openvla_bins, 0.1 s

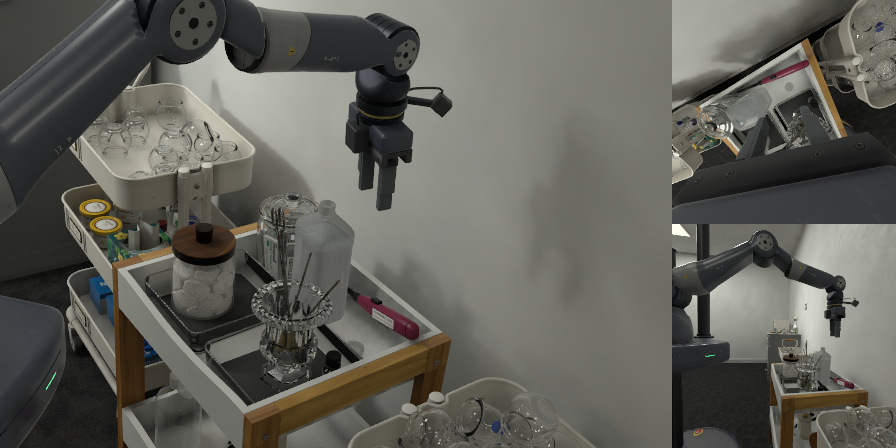R 56 -47 1329, -4 83 56, 41 52 -75, 48. Camera 1515, 10 -85 -51

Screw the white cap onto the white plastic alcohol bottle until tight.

128 146 140 126 125 130 112
